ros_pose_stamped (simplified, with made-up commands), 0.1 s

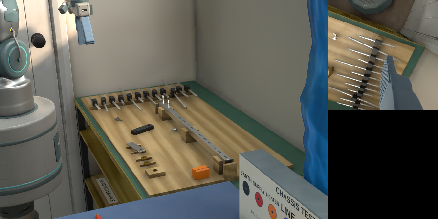R 302 307 278, 0 -1 -100, -18 98 -1, 90. Base. Camera 177 -1748 707, 19 92 -33, 97 -22 -5
pose: {position: {x: 0.3023, y: 0.3067, z: 0.2784}, orientation: {x: 0.089, y: -0.996, z: 0.003, w: 0.000}}
gripper: {position: 0.0900}
base: {forward: 0.0000, left: 0.0000, turn_left: 0.000}

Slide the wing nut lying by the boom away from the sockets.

pose: {position: {x: 0.3016, y: 0.3059, z: 0.2553}, orientation: {x: 0.089, y: -0.996, z: 0.003, w: 0.000}}
base: {forward: 0.0001, left: 0.0001, turn_left: 0.000}
